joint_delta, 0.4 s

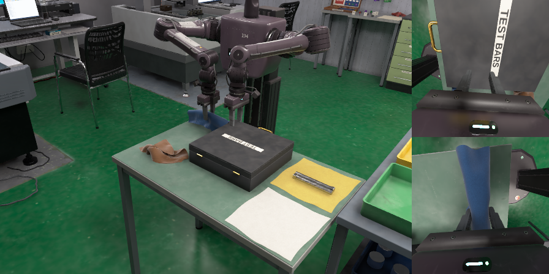R joints 99 13 -109 111 -71 5 98, 347 0 71, -6 0 -100, -100 2 6, 39. L joints 119 50 -121 117 -75 13 63, 430 223 148, 0 0 -100, 100 -1 0, 40. Torso joints 668. Base. Camera 1495 1013 797, -65 -59 -48, -67 74 1

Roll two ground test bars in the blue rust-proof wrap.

R520487487555524506558492 L498500499500502498500500 T502 B500500500
